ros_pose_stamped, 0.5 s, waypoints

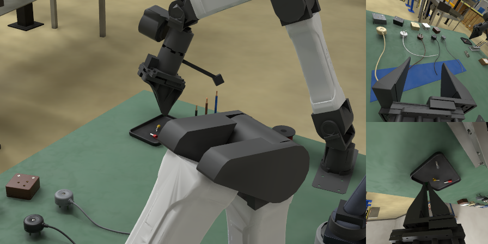R 471 -320 38, 27 31 -91, -67 74 5, 6. L 315 379 112, 74 -59 -32, -56 -80 19, 75. Camera -34 875 679, 32 -83 -46, -93 -38 4
right_pose: {position: {x: 0.4712, y: -0.3200, z: 0.0381}, orientation: {x: -0.348, y: 0.914, z: 0.100, w: 0.186}}
right_gripper: {position: 0.0062}
left_pose: {position: {x: 0.3146, y: 0.3794, z: 0.1118}, orientation: {x: 0.790, y: -0.191, z: 0.526, w: 0.249}}
left_gripper: {position: 0.0750}

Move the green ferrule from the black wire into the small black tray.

right_pose: {position: {x: 0.4702, y: -0.3198, z: 0.0239}, orientation: {x: -0.348, y: 0.914, z: 0.100, w: 0.186}}
right_gripper: {position: 0.0024}
